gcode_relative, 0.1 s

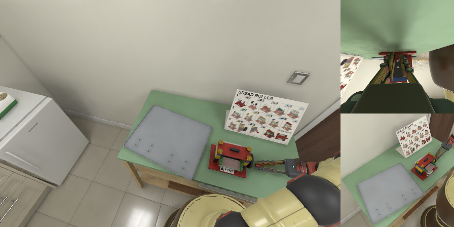R 346 -385 42, 29 85 -44, -95 33 0, 19. Base. Camera 50 177 975, 62 -4 -79, -6 -100 0

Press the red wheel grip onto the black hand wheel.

G91 G1 X1.5 Y5.4 Z0.3 A-0.2 B0.0 C0.0 S0.0
